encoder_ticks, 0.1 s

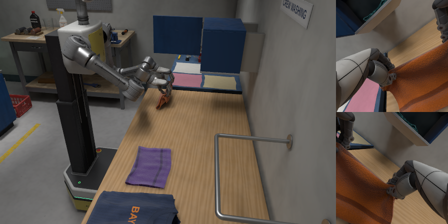R joints 56 11 -95 99 -3 -92 106, 542 136 906, 34 3 -94, 94 8 34, 4, tips 16 38 135, 26 56 136, 6 60 137, -11 53 132. L joints -8 19 -10 124 -1 -58 22, 534 326 907, 34 1 -94, -94 -5 -34, 0, tips 18 -46 131, 25 -63 136, 5 -62 136, -11 -56 131. Torso joints 825. Base. Camera 802 -1524 1749, -13 85 -51, 99 15 1
2690,2175,966,3178,2009,997,3257,4,16,38,135,26,56,136,6,60,137,-11,53,132,1954,2260,1938,3464,2033,1385,2298,0,18,-46,131,25,-63,136,5,-62,136,-11,-56,131,825,0,0,2048

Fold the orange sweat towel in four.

2690,2177,978,3160,2031,1024,3248,0,21,75,118,19,33,126,6,46,130,-11,51,131,1978,2264,1936,3440,2045,1365,2299,0,20,-70,120,22,-42,127,5,-50,130,-11,-56,131,825,0,0,2048
